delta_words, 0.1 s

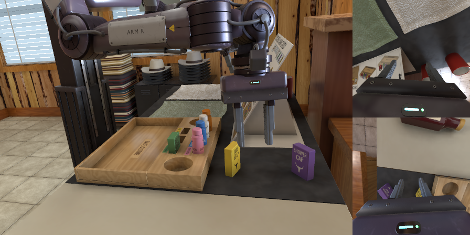R 127 221 482, 0 99 -16, -100 0 4, 40. L 240 208 1163, 24 94 -24, 69 1 72, 81. Base. Camera 341, -3 33 95, 100 9 0

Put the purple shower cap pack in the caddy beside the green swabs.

R right 40 down 7 away 16 tipnear 2 ccw 8 L right 33 up 1 away 38 tipaway 1 ccw 5 B500500500
